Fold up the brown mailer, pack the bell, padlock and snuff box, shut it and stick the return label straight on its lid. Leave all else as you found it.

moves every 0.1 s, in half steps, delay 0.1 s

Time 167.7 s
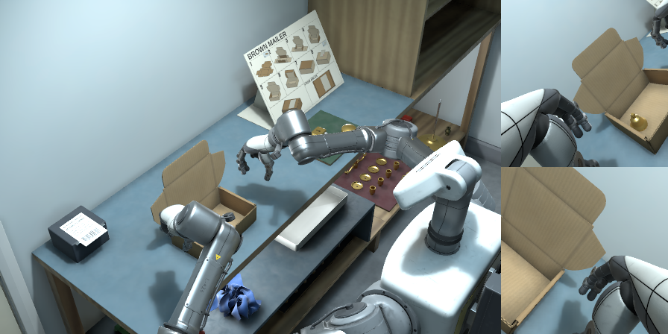C540 R500793598498600501416498554057t513514634i526587635m507588635r489544571e604772605 L448780516491599514554517417041t514478634i526421635m507421635r489457571e453774408

R579494583500504500500m500501500e593480514
R579494581m500502500e590476510
R579494583500504498500t500499500i500501500e588476505
R579496581500504500500t500498500i500502500m500502500
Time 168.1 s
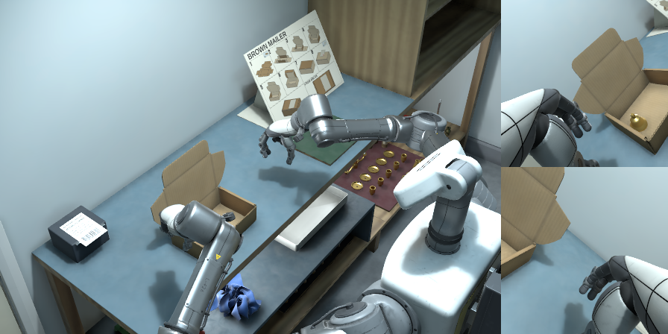C540 R516792615498600501417498556060t512513634i526589635m507589635r489544571e624767607 L448780516491599514554517417041t514478634i526421635m507421635r489457571e453774408

R579494583500504500500
R579494581500504500500t500498500
R581494581i500501500m500501500
R581494581500504500500t500498500i500502500m500502500
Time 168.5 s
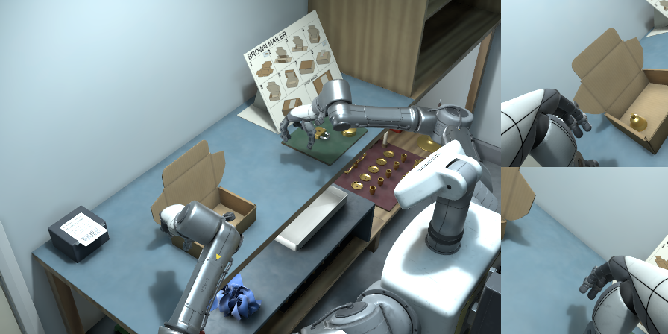C540 R533791632498600501418498557063t512511634i526591635m507591635r489544571e641762605 L448780516491599514554517417041t514478634i526421635m507421635r489457571e453774408

R579494581
R577494581500504498500t500498500m500502500
R579494581500504498500i500501500
R579492581500504500500i500502500
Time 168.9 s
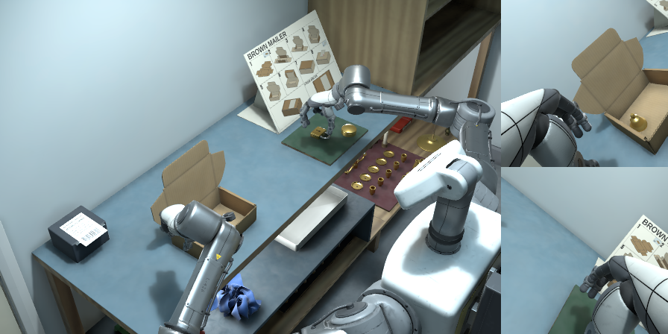C540 R549791650499600501420499559067t512509634i526592635m507593635r489544571e652756603 L449780516491599514554517417041t514478634i526421635m507421635r489457571e453774408

R579492581502504500500t500499500m500501500
R579494581502504500500t500498500m500502500
R579494581502504500500i500501500
R580494579500504500500t500498500i500502500m500502500
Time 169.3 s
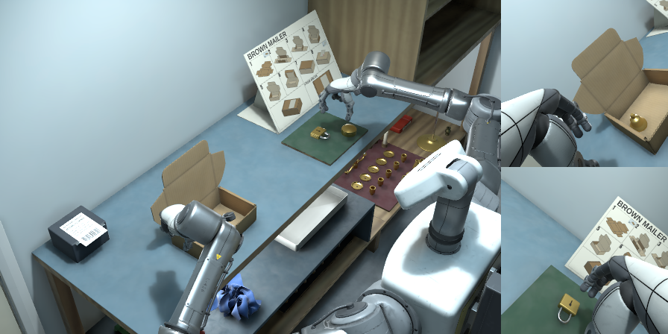C540 R566790667498600501421498561070t512508634i526594635m507594635r489544571e658752601 L449780516491599514554517417041t514478634i526421635m507421635r489457571e453774408

R574494574500504498500e500488500
R547494547
hold
R500496498
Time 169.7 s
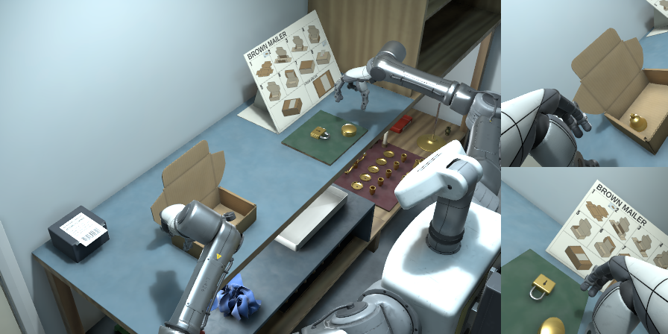C540 R576789678499600500422499563072t511507634i526596635m507595635r489544571e658749601 L449780516490599514554517417041t514478634i526421635m507421635r489457571e453774408

hold
R501504496
R501530492
R502558490502500500500
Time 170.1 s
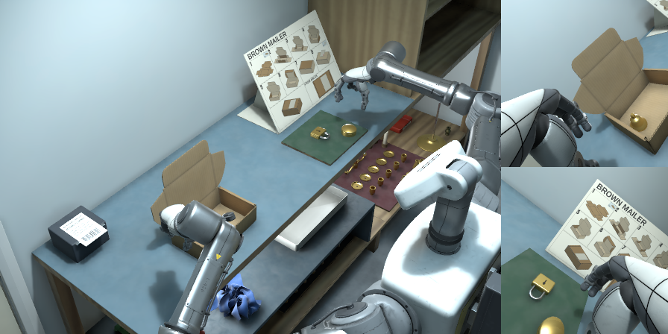C540 R576792678499600501422499563072t511507634i526596635m507595635r489544571e659750600 L449780516491599514554517417041t514478634i526421635m507421635r489457571e453774409

R502574490
R502578490
R499576492
R501572494
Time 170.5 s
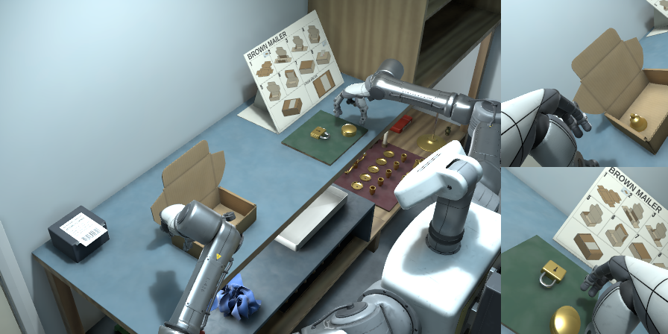C540 R576808677499600502422498563073t511507634i526596635m507595635r489544571e660757599 L449780516491599514554517417041t514478634i526421635m507421635r489457571e453774409

R501556496
R501536496
R501516496
hold
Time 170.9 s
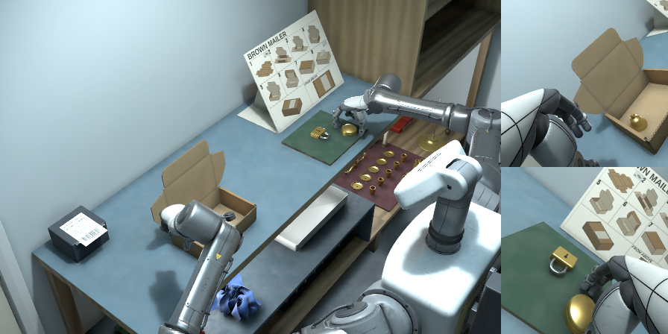C540 R576817676499600502422498563073t511507634i526596635m507595635r489544571e660762599 L449780516491599514554517417041t514478634i526421635m507421635r489457571e453774408

hold
Rt500501500i500498500m500498500
Rt501505500i500494500m500495500
hold
Ri500494500m500495500
R500494498t501504500i500495500m500495500
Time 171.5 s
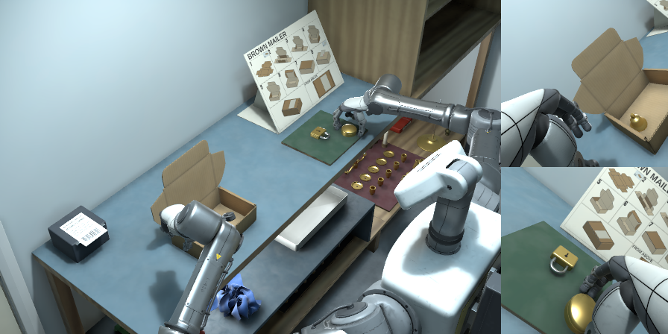C540 R576817676499600502422498563064t512510634i526590635m507592635r489544571e660762599 L449780516491599514554517417041t514478634i526421635m507421635r489457571e453774409

R500482498t500499500i500495500m500495500
R500464498t500499500i500495500m500495500
R500428498i500495500m500495500
R501398496i500495500m500495500
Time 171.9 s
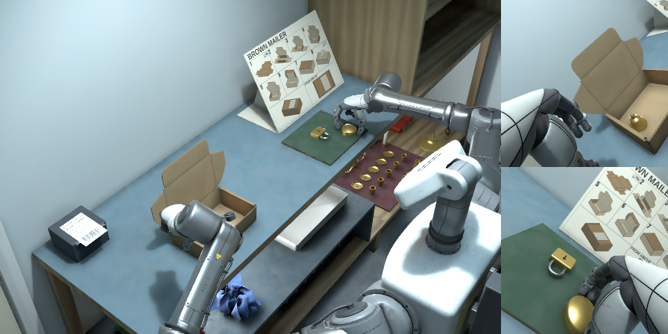C540 R576814676499600502422498563058t512511634i526585635m507586635r489544571e660760599 L449780516491599514554517417041t514478634i526421635m507421635r489457571e453774409

R501382496i500495500m500495500
R501390496i500495500m500495500
R500428498i500495500m500495500
R500472498i500495500m500495500
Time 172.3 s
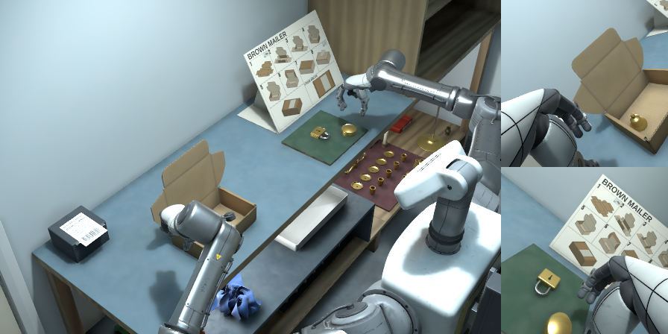C540 R576790676499600502422498563052t512510634i526577635m507579635r489544571e660749600 L449780516490599514554517418041t514478634i526421635m507421635r489457571e453774408

Ri500495500m500495500
Ri500495500m500495500
Ri500495500m500495500
R501496496i500495500m500495500
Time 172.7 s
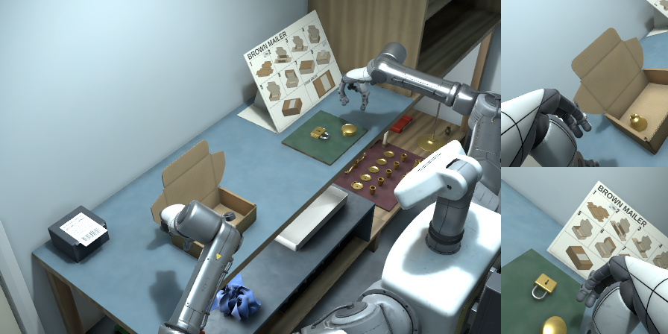C540 R576789676499600502422498563045t512510634i526571635m507573635r489544571e660749600 L449780516491599514554517417041t514478634i526421635m507421635r489457571e453774409

R501496496i500495500m500495500
R499496494i500495500m500495500
R499496494i500495500m500495500
Ri500495500m500495500
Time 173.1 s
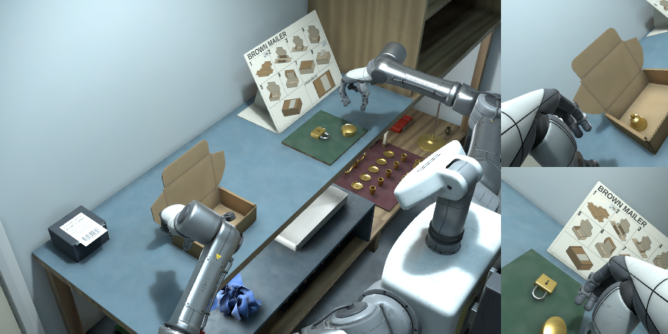C540 R576789676499600502422498563039t512510634i526565635m507566635r489544571e660749600 L449780516491599514554517417041t514478634i526421635m507421635r489457571e453774408

Ri500495500m500495500
Ri500495500m500495500
Ri500494500m500495500
Rm500495500
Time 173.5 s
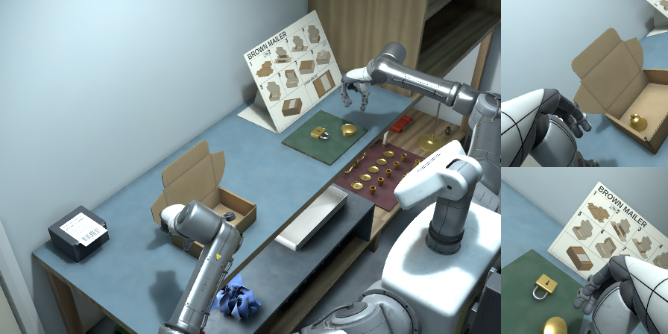C540 R576789676499600502422498563033t512510634i526559636m507560635r489544571e660749600 L449780516491599514554517417041t514478634i526421635m507421635r489457571e453774408

Rt501509500i499498499m500499499
Rt502517499i498496498m500496498r500500498
Rt501508500i500499500m500498500r500499500
Rt501505500
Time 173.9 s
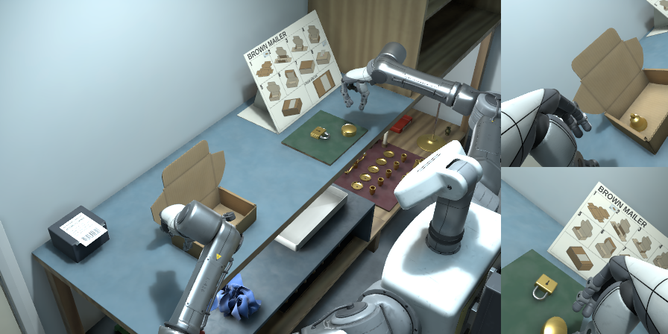C540 R576789676499600502422498563017t514521634i525554634m507556634r489544570e660749600 L449780516491599514554517417041t514478634i526421635m507421635r489457571e453774408

Rt501504501r500500501
Rt501508500
Rt501509500
Rt501509500
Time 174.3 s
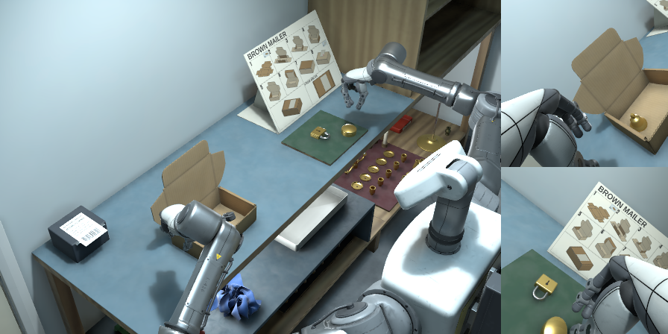C540 R576789676499600502422498563011t515527634i526554635m507555635r489543571e660749600 L449780516491599514554517417041t514478634i526421635m507421635r489457571e453774408

Rt501507500
Rt501506500
R501500496t500503500i500511500m500510500
R501508496t500498500i500513500m500513500
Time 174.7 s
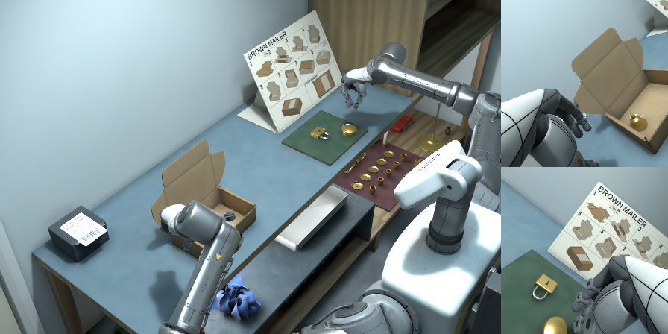C540 R576789676499600502422498563002t516536634i526555635m507555635r489544571e660749600 L449780516491599514554517417041t514478634i526421635m507421635r489457571e453774408

R501520496t499493500i500514501m500515500
R500530498t498490500i500513500m500512500
R500536498t498489500i500512500m500511500
R502540498t498489499i500512499m500511500
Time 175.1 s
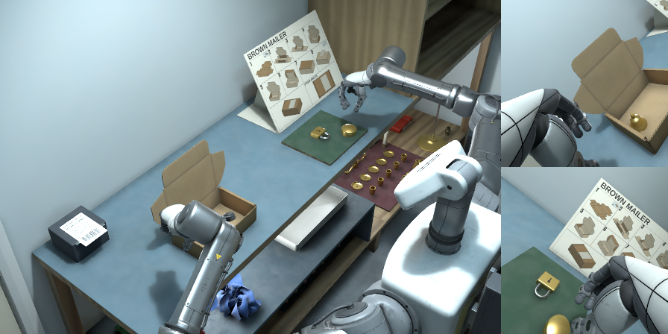C540 R576794676499600502422498563027t515529634i526572636m507573635r489544571e661752600 L449780516491599514554517417041t514478634i526421635m507421635r489457571e453774408

R501540496t498489500i500511500m500511500
R501540496t498489500i500511500m500511500
R501538496t498489500i500511500m500511500
R501536496t498489500i500511500m500511500e496514501
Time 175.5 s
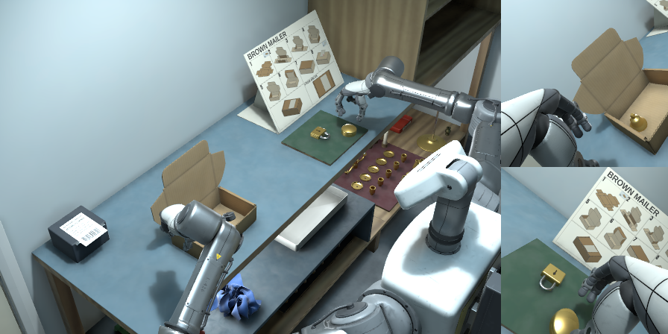C540 R576803676499600502422498563055t513515634i526587635m507587635r489544571e661756599 L449780516491599514554517417041t514478634i526421635m507421635r489457571e453774408

R501534496i500508500m500508500
R500532498
R500534498
R500532498
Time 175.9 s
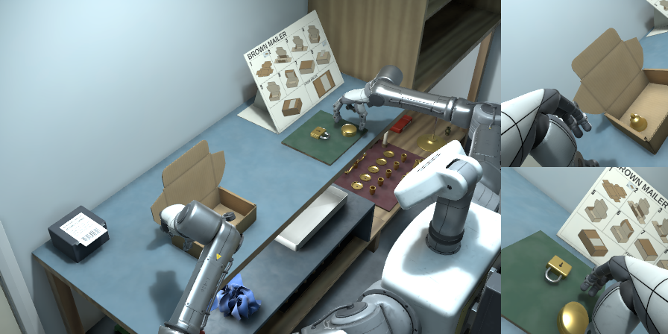C540 R576811676499600501422498563074t511506634i526596635m507596635r489544571e661759599 L449780516491599514554517417041t514478634i526421635m507421635r489457571e453774408

R501526496
R501512496
hold
hold
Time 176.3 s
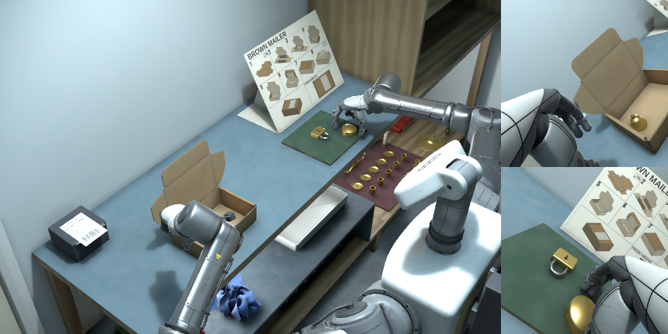C540 R576816676499600502422498563074t511506634i526596635m507596635r489544571e660761599 L449780516491599514554517417041t514478634i526421635m507421635r489457571e453774408

Rt500502500i500497500m500497500
Rt501504500i500495500m500495500
Rm500495500
Rt501504500i500495500m500495500
Rt501504500i500495500m500495500
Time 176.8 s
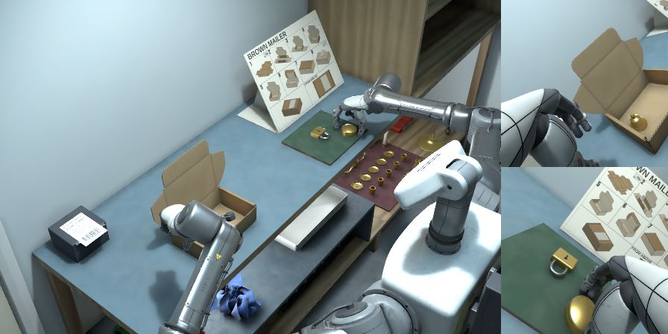C540 R576816676499600502422498563066t512509634i526592635m507592635r489544571e661761599 L449780516491599514554517417041t514478634i526421635m507421635r489457571e453774408

Ri500495500m500495500
Rt501504500i500495500m500495500
Rt501504500i500495500m500495500
Rt501504500i500495500m500495500
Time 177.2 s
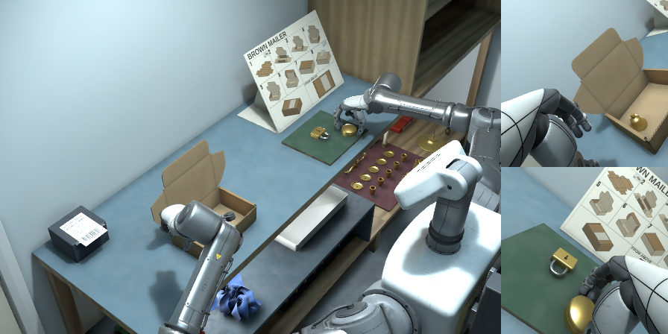C540 R576816676499600502422498563055t513514634i526585635m507585635r489544571e661761599 L449780516491599514554517417041t514478634i526421635m507421635r489457571e453774408

Rt501504500i500495500m500495500
Rt501504500i500495500m500495500
Rt500499500i500495500m500501500
Rt500501500i500499500m500499500
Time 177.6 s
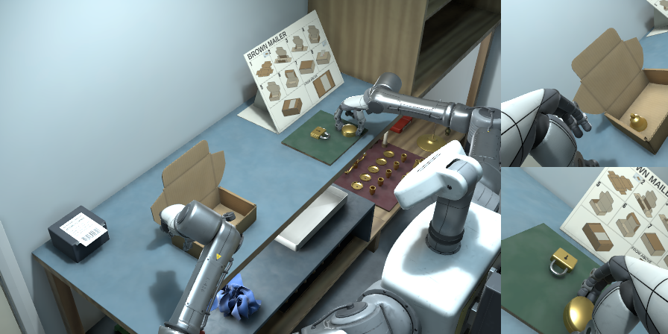C540 R576816676499600502422498563048t513516634i526580636m507581636r489544571e660761599 L449780516491599514554517417041t514478634i526421635m507421635r489457571e453774408

Rt501511499i499496499m500495499r500500499
R500492498t502522496i499492498m500490497r500500497
R500482498t502528494i498488497m500488496
R500476498t502526494m499488496r500500497
